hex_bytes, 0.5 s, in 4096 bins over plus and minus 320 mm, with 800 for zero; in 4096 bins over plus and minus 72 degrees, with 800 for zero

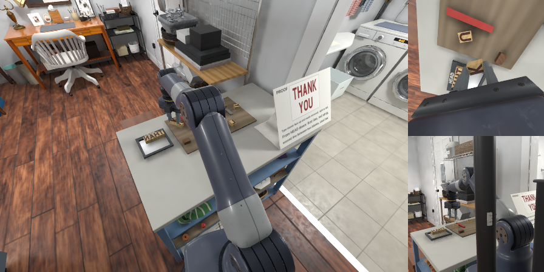R -146 574 644, -1 100 1, 93 1 -37, 35. Base. Head -12 47. Camera 688, 0 73 68, 100 0 0

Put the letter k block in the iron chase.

6F16BC7FA8027FB214FC8800800800800800
